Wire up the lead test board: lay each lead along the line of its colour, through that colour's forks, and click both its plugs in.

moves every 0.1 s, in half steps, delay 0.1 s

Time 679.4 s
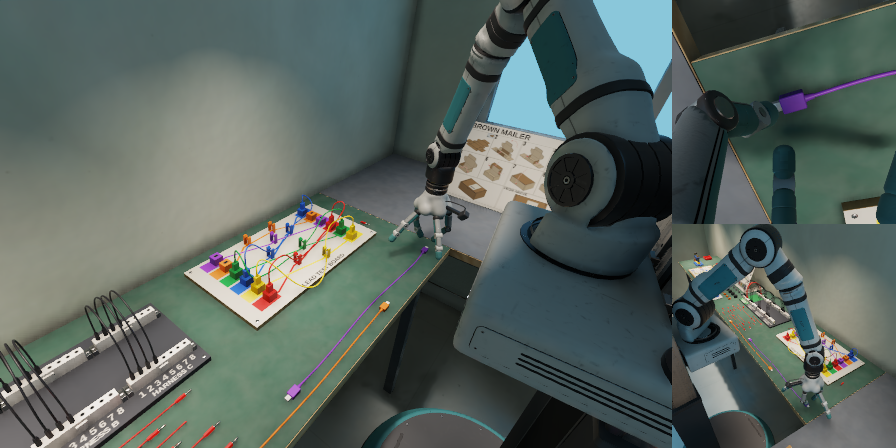C532 R574638455503600498404504528090t500479647i611464630m569595629r488516647l388464629e578483413

hold
R498498496
hold
hold
hold
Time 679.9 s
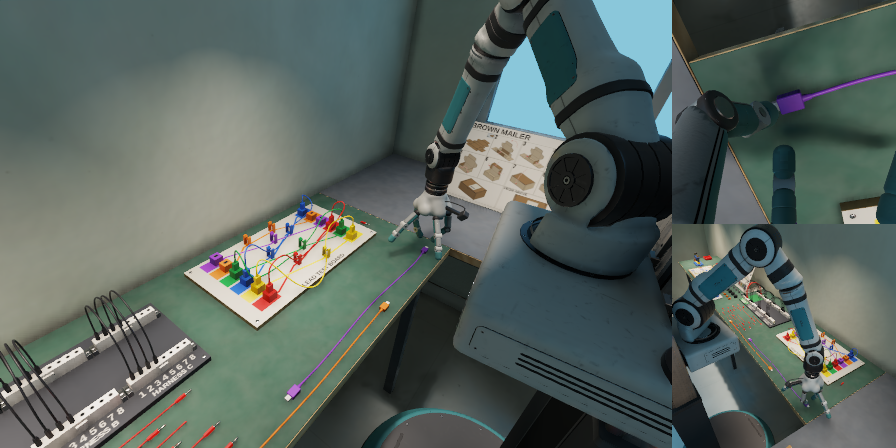C532 R574637455503600498404504528090t500479647i611464630m569595629r488516647l388464629e578483413

R496518483500502500500
R491536469500504500500
R493538475
R497530490
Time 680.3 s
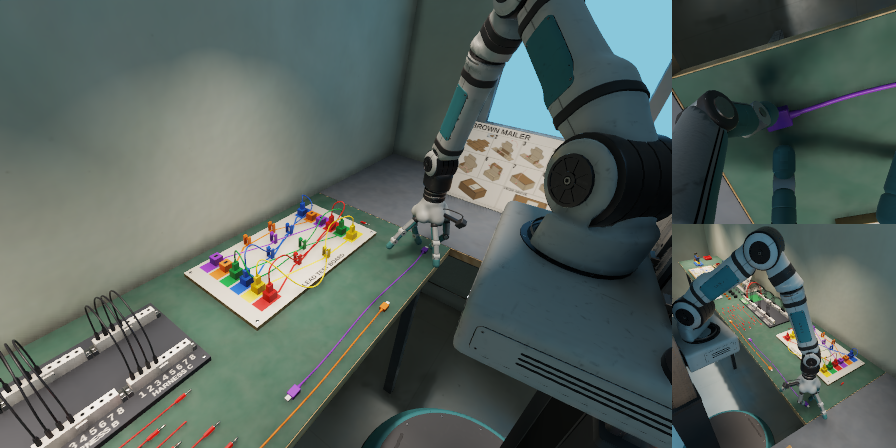C532 R572643451504600497405504530090t500479647i611464630m569595629r488516647l388464629e577485415

R500516496
hold
Rr499501500
Rr498502500
Rt500504500r502496500
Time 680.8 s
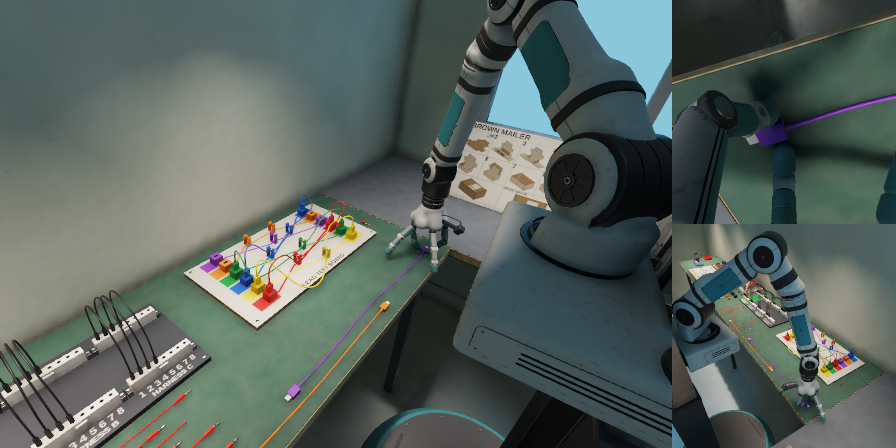C532 R572646450503600498405504530089t500479647i611464630m569595629r488516646l388464629e576487417

R500500498r503496500
hold
Rr503496500
R502500498t500501500r503496500
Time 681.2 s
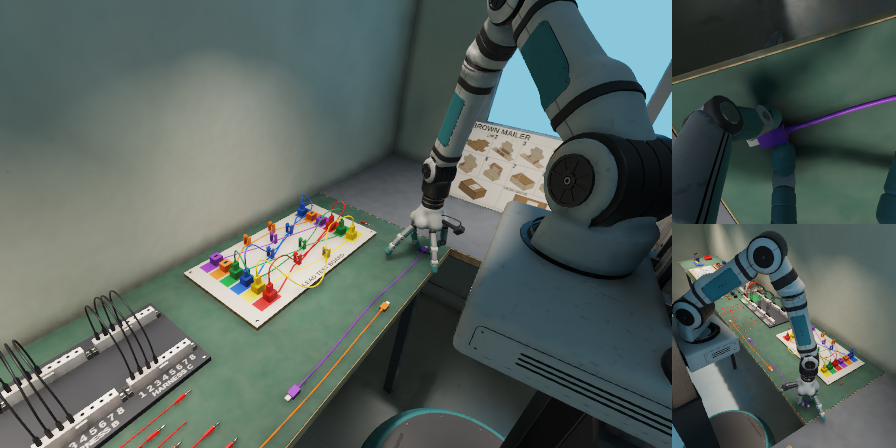C532 R572646450503600498405504530084t500483647i611464630m569595629r491512646l388464629e576488417

Rr503496500
Rt500503500r503496500
Rt500504499r503495499
Rt500505498
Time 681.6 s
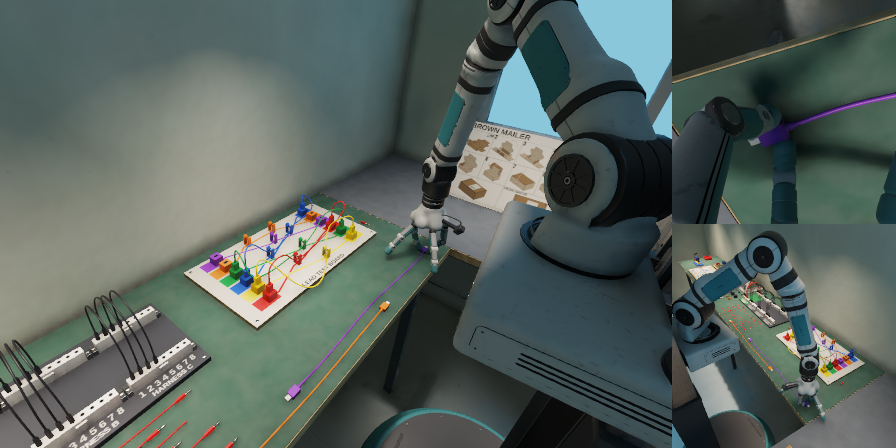C532 R572646451503600498405504530083t500483648i611464630m569595629r493510647l388464629e576487417

Rt500506497r502494498
Rt500506496r502494497
Rt500506495r500495497
Rt500506494r498496498
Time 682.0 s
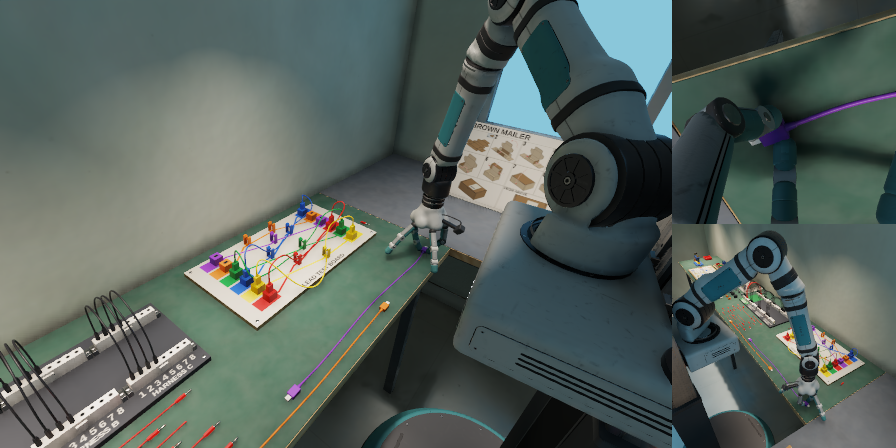C532 R572645451503600498405504530082t500484647i611464630m569595629r493510648l388464629e576487417

Rr498497498
R500500496t500505498r498495497
R500498498t500504501r499494497
R500492500t500507500r501492497
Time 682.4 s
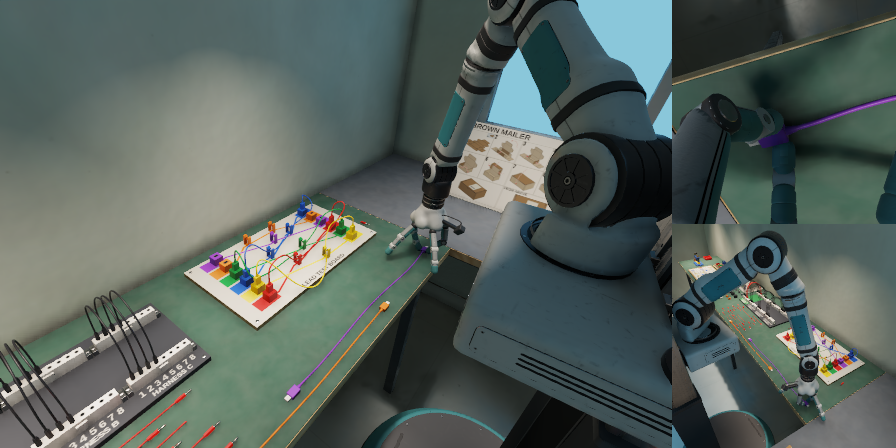C532 R572646450503600498405504530082t500485644i611464630m569595629r491512647l388464629e576487417

R502486500t500507500
R502482498
R500478496
R500468498
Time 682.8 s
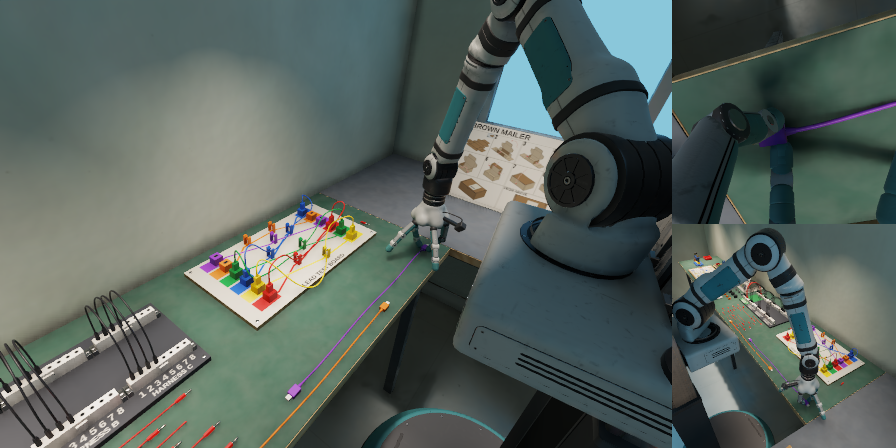C532 R572643450503600498405504530082t500487648i611464630m569595629r489512648l388464629e576486416

R500462498
R500460498
R500464498
R502478498
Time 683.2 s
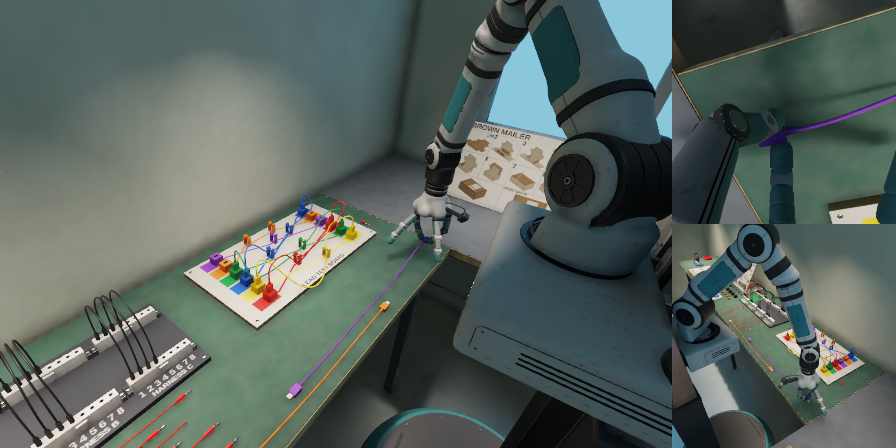C532 R572635450503600498405504530082t500487648i611464630m569595629r489512648l388464629e577480411

R502492500
hold
hold
hold
R485474507
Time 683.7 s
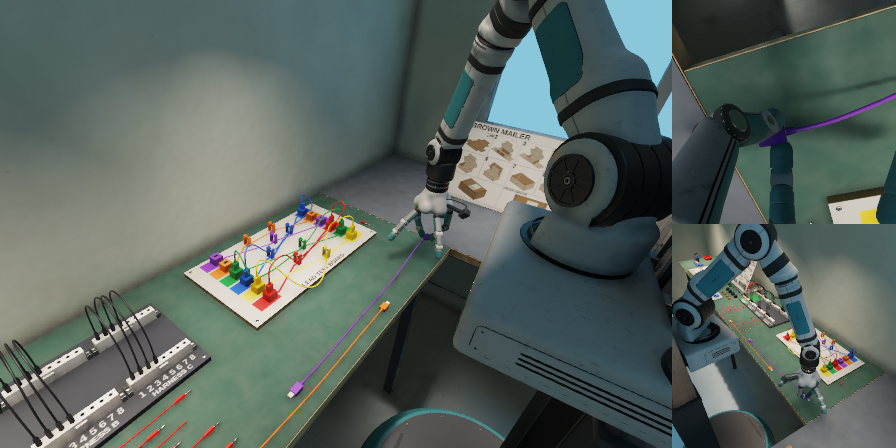C532 R572633450503600498405504530082t500487648i611464630m569595629r489512648l388464629e577478410

R470448515
R458428520500502500500
R451420523
R441422526502502502500
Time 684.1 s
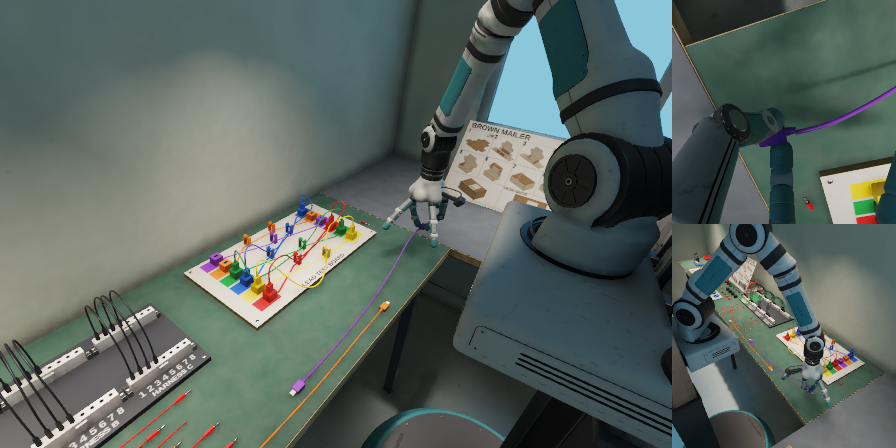C532 R567624453504600498405504530082t500487648i611464630m569595629r489512648l388464629e575473404

R431430527502502502500
R423440528500502502500
R417448528500502502500
R413452527
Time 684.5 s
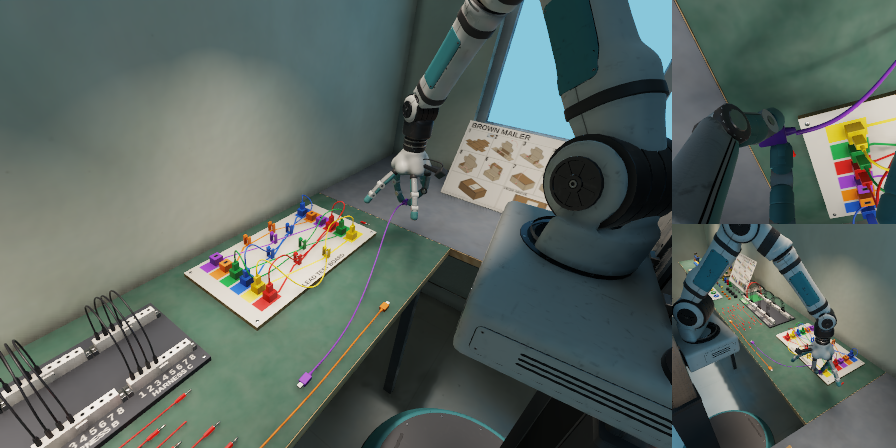C532 R552608460503600498405503532082t500487648i611464630m569595629r489512648l388464629e571469397

R413454529500502502500
R412466533502502502500
R410480537502502502500
R407494541
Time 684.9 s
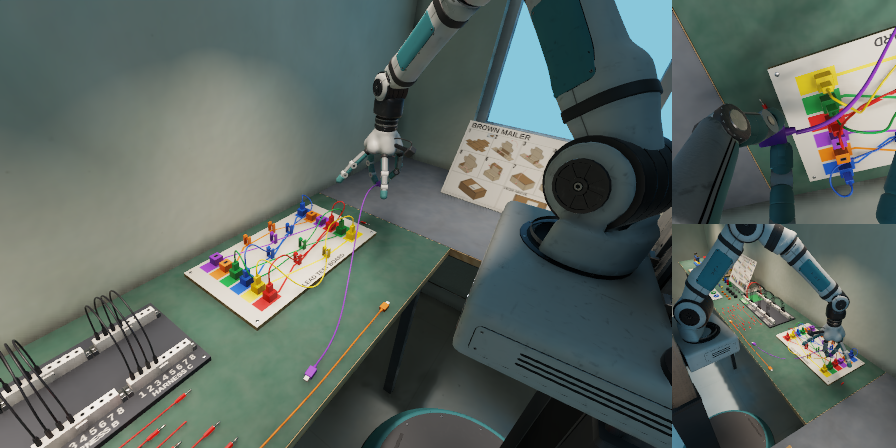C532 R532599467502600499406502533082t500487648i611464630m569595629r489512648l388464629e564471397

R409500543500502502500
R409508543502504502500
R413516541
R421536540502502502500
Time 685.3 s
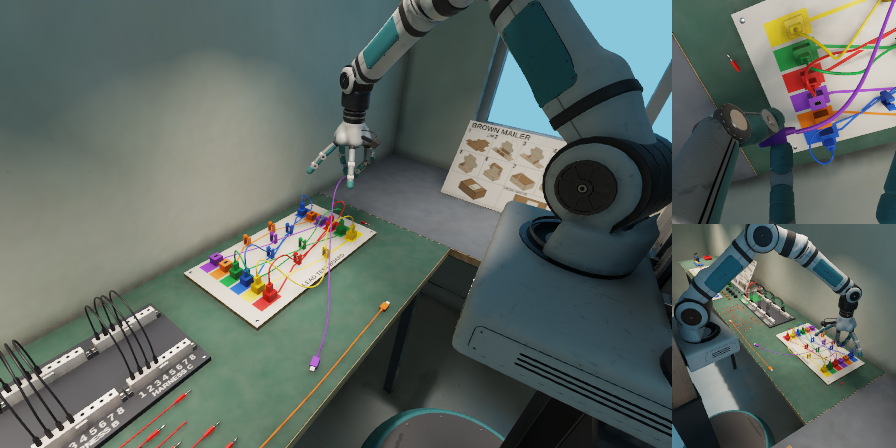C532 R511599476502600499406502535082t500487648i611464630m569595629r489512648l388464629e554481403

R432558537
R444574534502502502500
R453582529
R472590519
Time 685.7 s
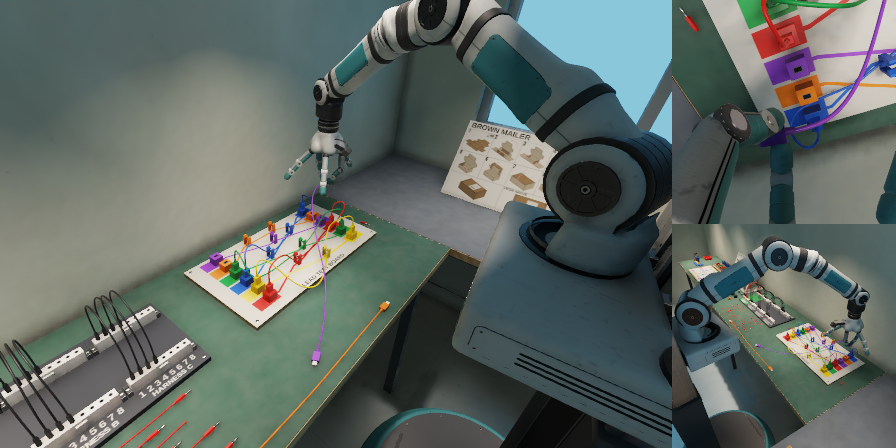C532 R495611485501600499407501536082t500487648i611464630m569595629r489512648l388464629e544498411

R489592509
R498578502
R502558498502500502500
R502530498
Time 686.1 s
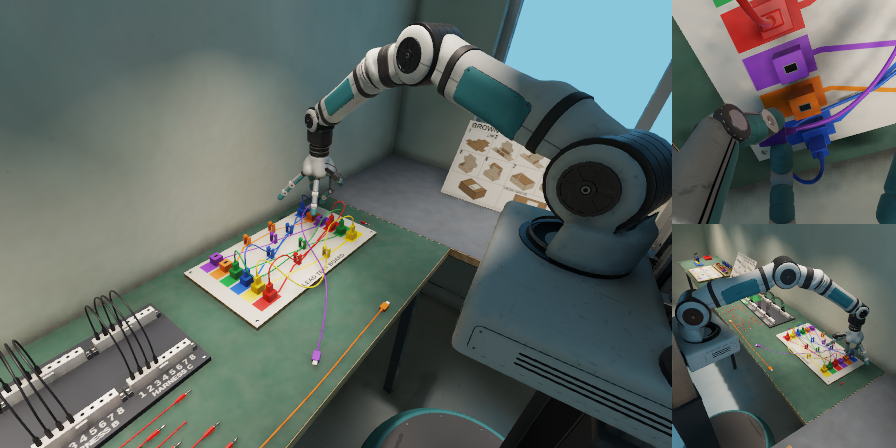C532 R491631488501600499407501537082t500487648i611464630m569595629r489512648l388464629e540514416

hold
R502498498
hold
hold
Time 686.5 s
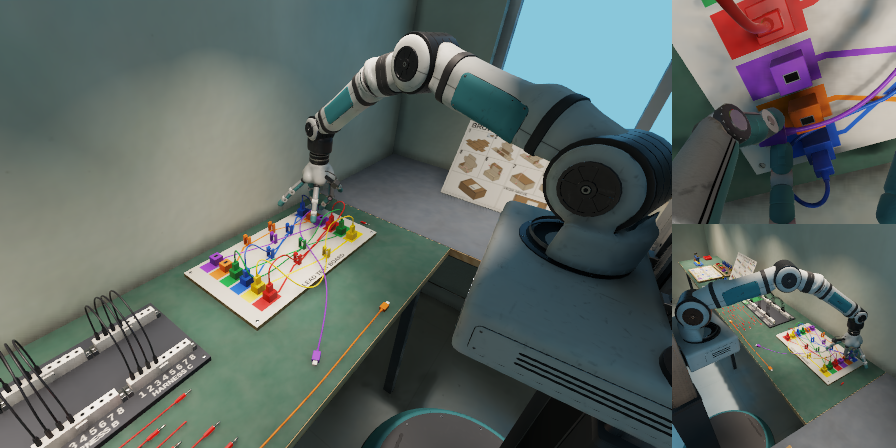C532 R491635488500600500407500537082t500487648i611464630m569595629r489512648l388464629e540517417

hold
hold
R502496500
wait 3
R502510498500502500500t500495498r508496497
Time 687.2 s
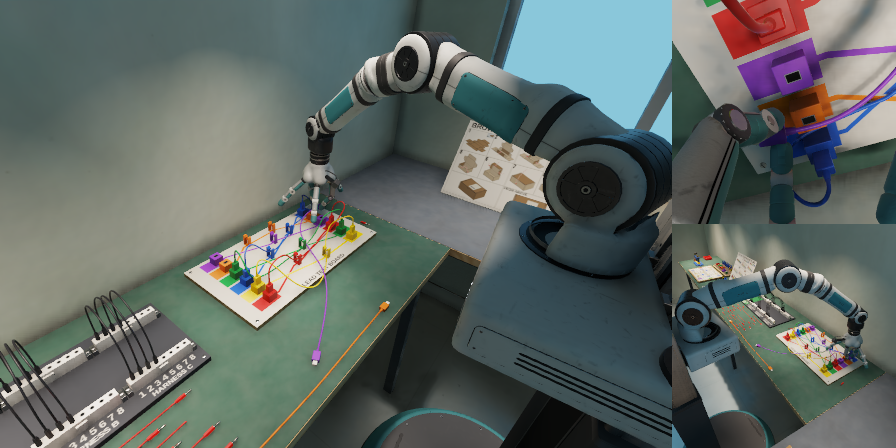C532 R491634488500600500407500537082t500487648i611464630m569595629r489512648l388464629e540517417

R504520498500504500500t500491498r511494496
R502522498t500492498r512494495
R502516498t500495497r509493495
R502512498t500502499r503495497
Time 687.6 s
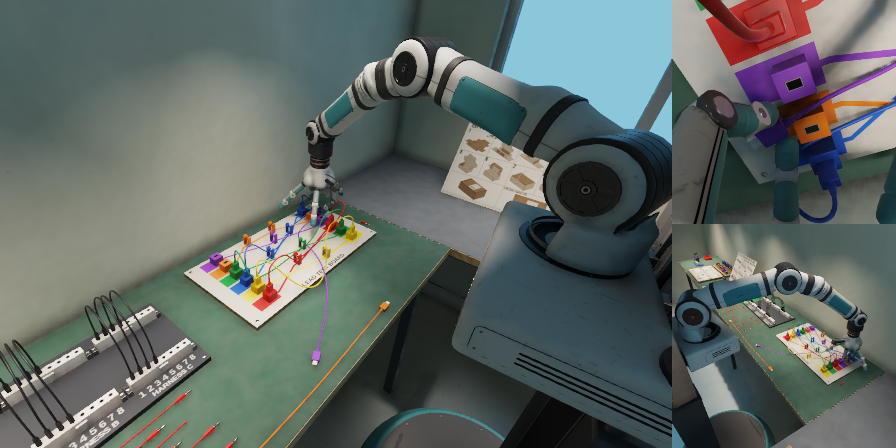C532 R492638488500600500408500538083t500478646i611464630m569595629r498509645l388464629e540519417

R500506498t500509500r495498500
R500506498t500512500r488502503
R500506498r486503503
Rr485503503
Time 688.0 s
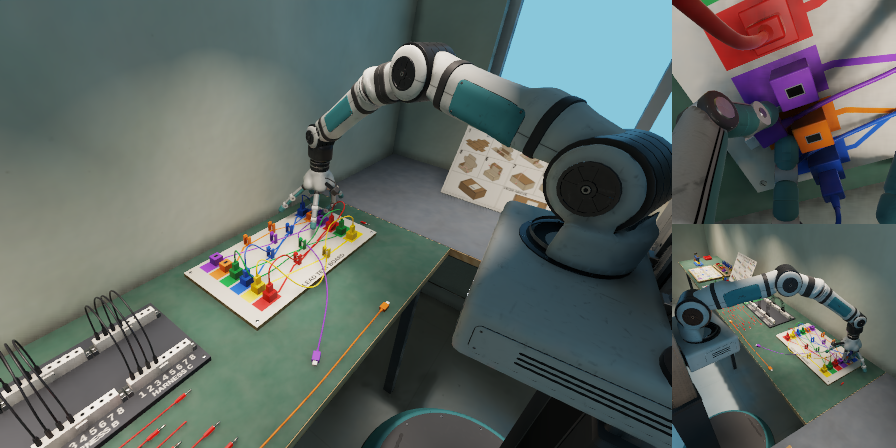C532 R492641488500600500408501538082t500481647i611464630m569595629r495509646l388464629e539521418

hold
Rr500502501
Rr511501499
Rr516498497
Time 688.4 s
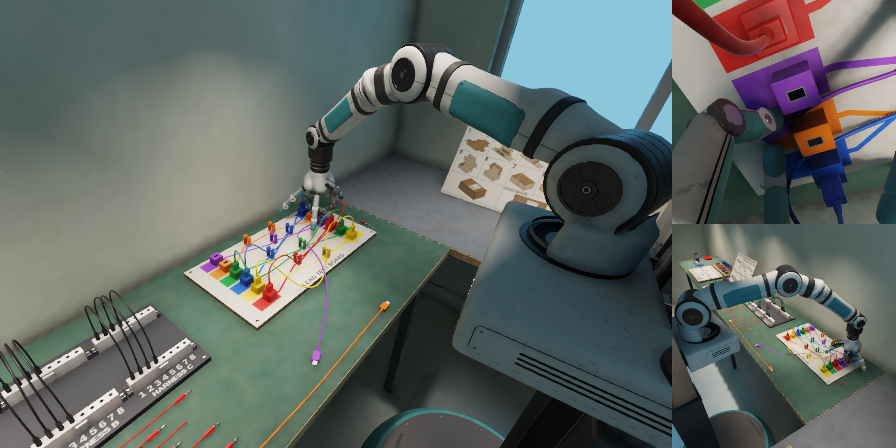C532 R492641488500600500408501538087t500485646i611464630m569595629r482511649l388464629e539522418

hold
hold
hold
R500500500
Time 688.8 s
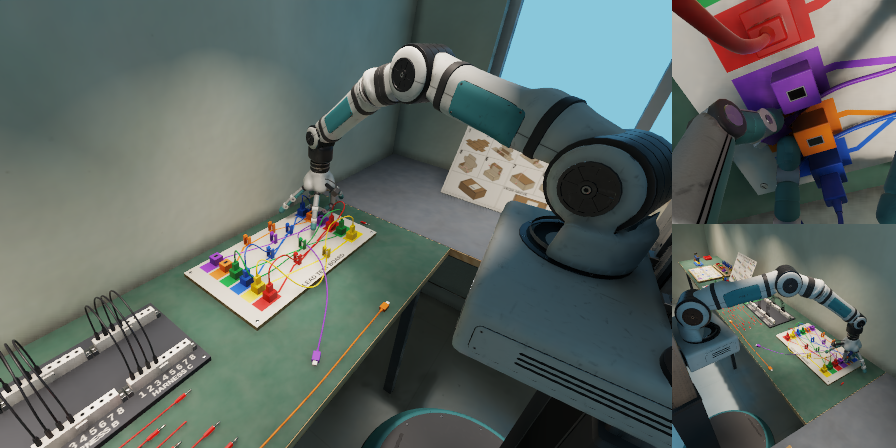C532 R492641488500600500408501538079t500486646i611464630m569595629r497510646l388464629e539522418

R502500502
R504500504
R506500505r499499500
R507500507
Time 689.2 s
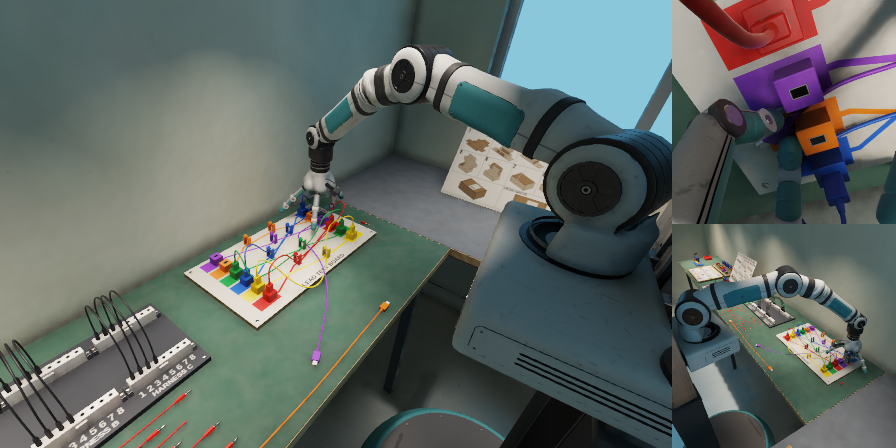C532 R492641489500600500408500538079t500486646i611464630m569595629r498511646l388464629e540522418

R507500507
hold
R504498500
hold
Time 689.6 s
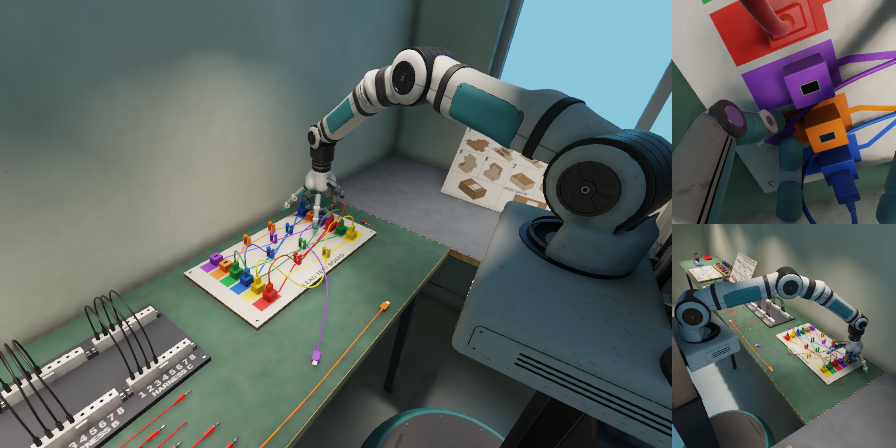C532 R493641490500600500408500538079t500487646i611464630m569595629r498512646l388464629e540523419

hold
R504500500
R508500503
R510498505
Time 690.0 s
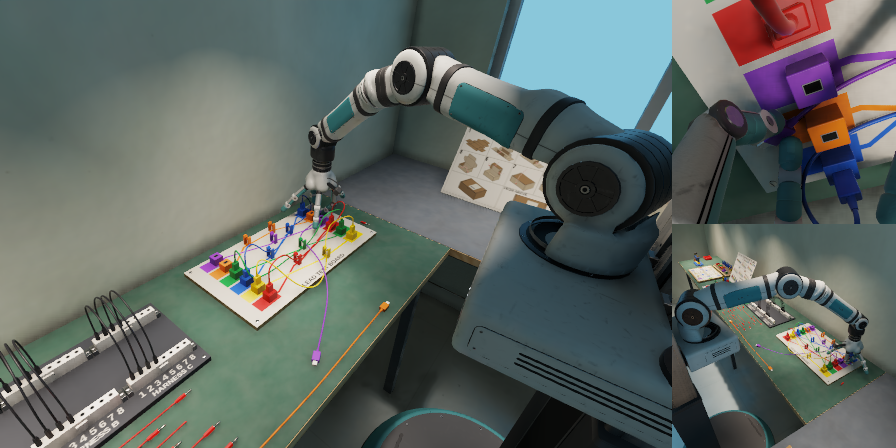C532 R493641490500600500408500538079t500487646i611464630m569595629r498512646l388464629e540523419

R512498505
R510500505
R508500505
R506498503
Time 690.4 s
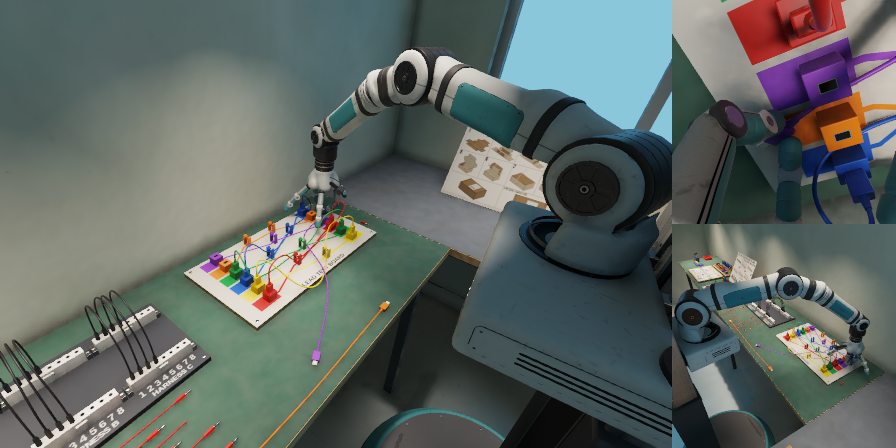C532 R495641492500600500408500538079t500487646i611464630m569595629r498512646l388464629e541523419

hold
hold
hold
Rt500490499r496506501
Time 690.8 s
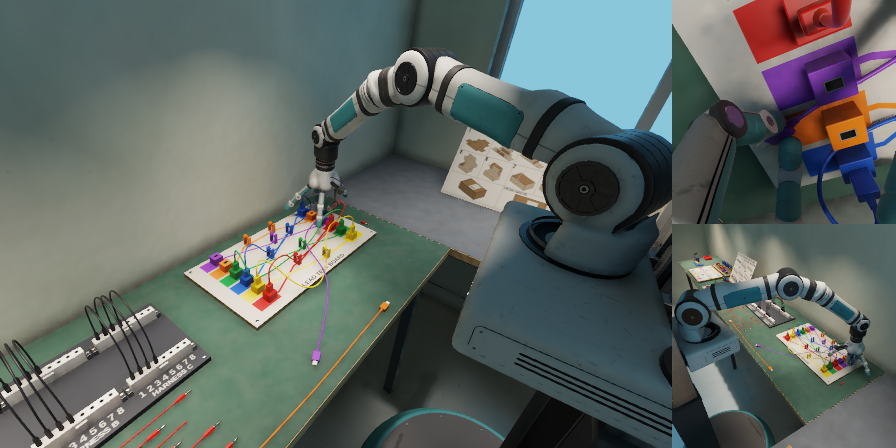C532 R496641492500600500408500538079t500487646i611464630m569595629r498512647l388464629e542523420

hold
Rt500490498r496506500
Rt500496501r494505500
Rt500500502r494503500
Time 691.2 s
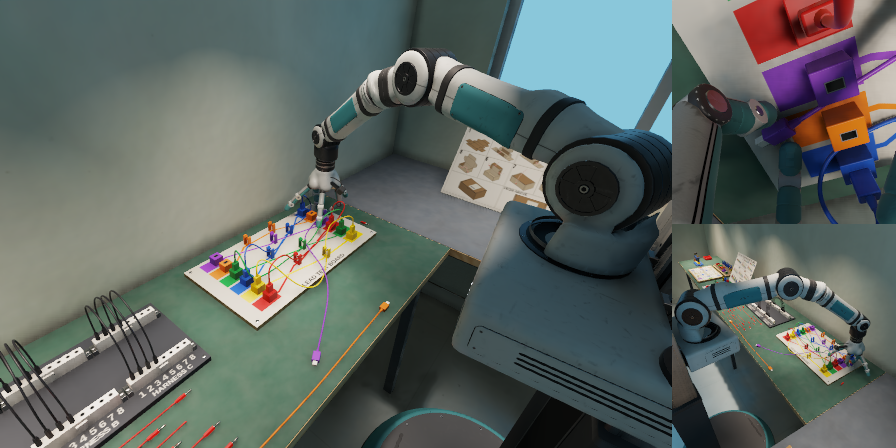C532 R496641492500600500408500538090t500477644i611464630m569595629r494517647l388464629e542523420

Rr494501500
hold
hold
hold
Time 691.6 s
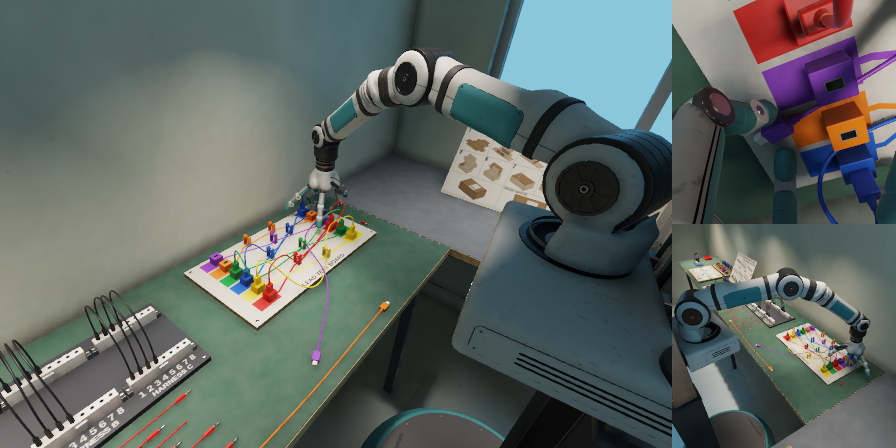C532 R496641492500600500408500538092t500478646i611464630m569595629r488518647l388464629e542523420

hold
hold
hold
hold
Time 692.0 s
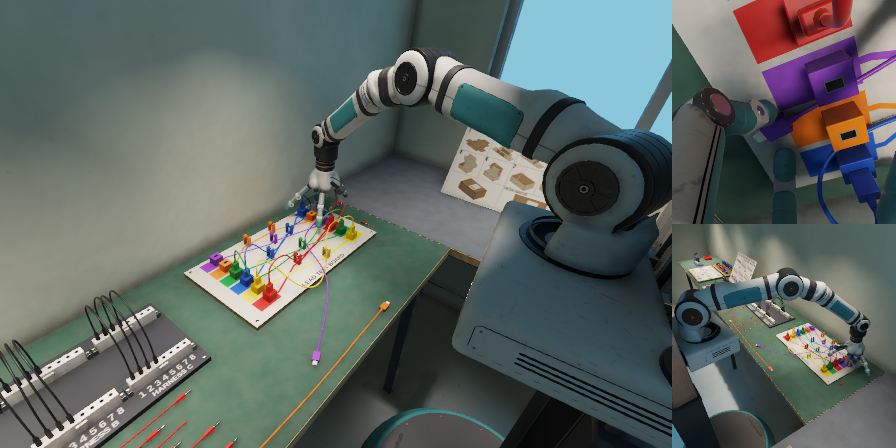C532 R496641492500600500408500538092t500478646i611464630m569595629r487518647l388464629e542523420

hold
R500500496500488498500
R499502494498476496500
R499504494496476496500
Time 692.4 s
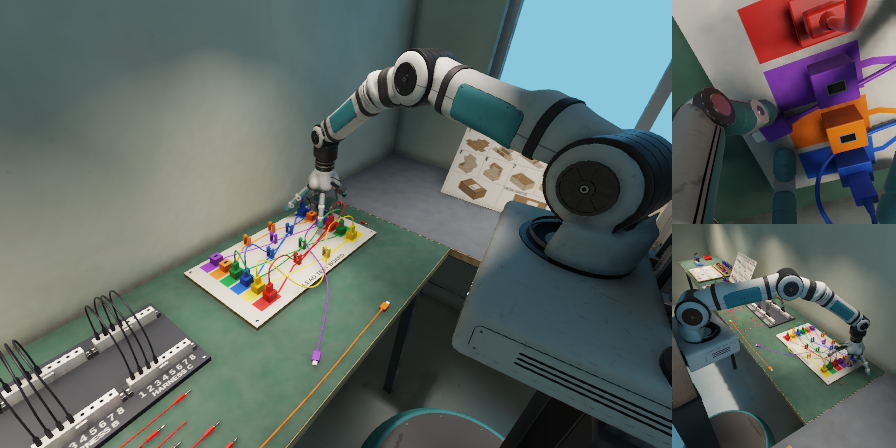C532 R496642492501600499405501533092t500478646i611464630m569595629r487518647l388464629e541524419

R498504496496480496500
R500504496498488498500
R500502498
Rr499500501
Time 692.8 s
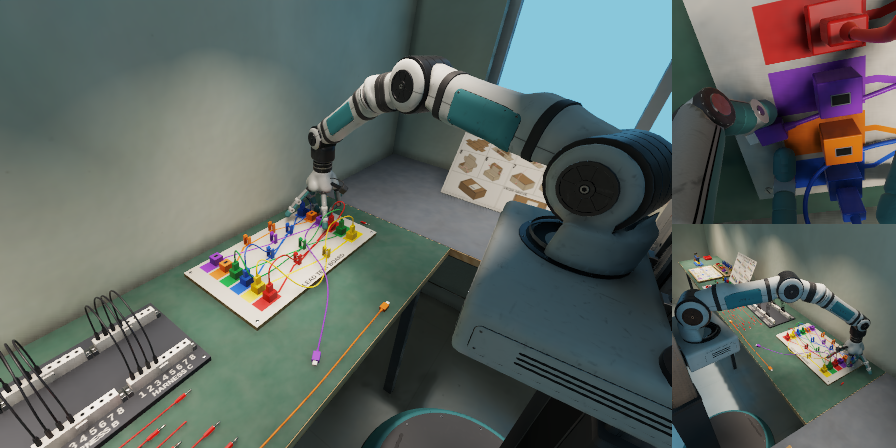C532 R495643491504600498402504521092t500478646i611464630m569595629r487518646l388464629e540527419

hold
Rr498500501
Rr497501501
Rt500506501r499499501
Rr504494500
Rt500505500
hold
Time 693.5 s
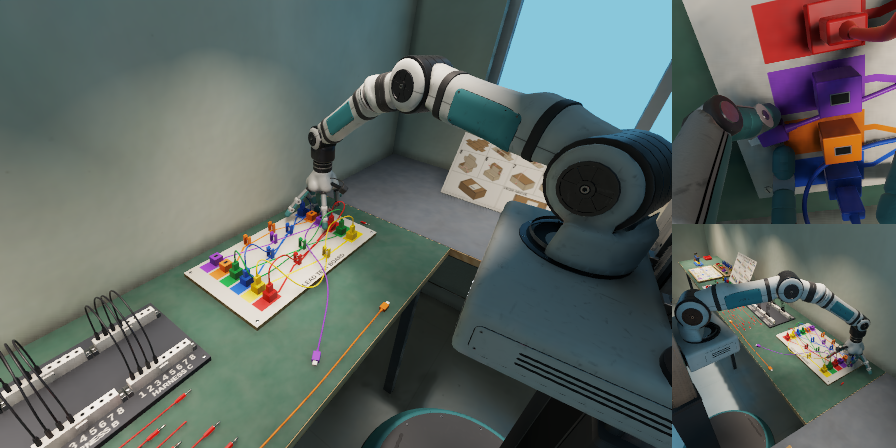C532 R495643491503600498402504521087t500483647i611464630m569595629r489515647l388464629e540527419

Rr501497500
hold
hold
Rt500501499
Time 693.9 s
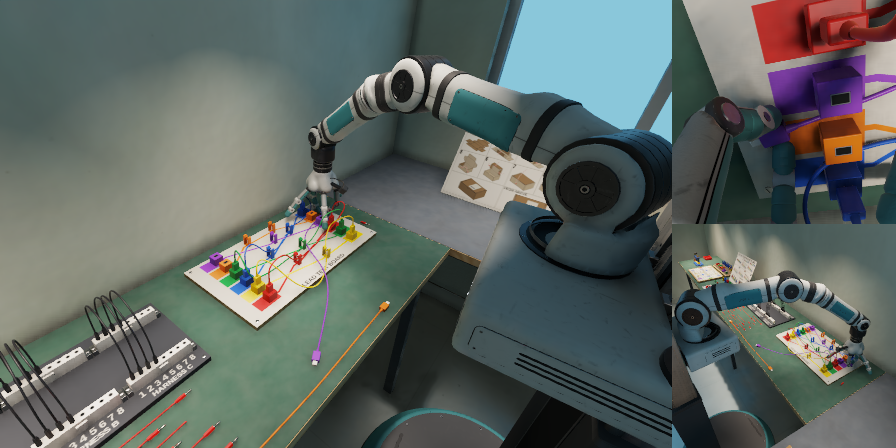C532 R495643491503600498402504521084t500483647i611464630m569595629r491512647l388464629e540527419

Rt500502499
hold
Rt500502499
hold
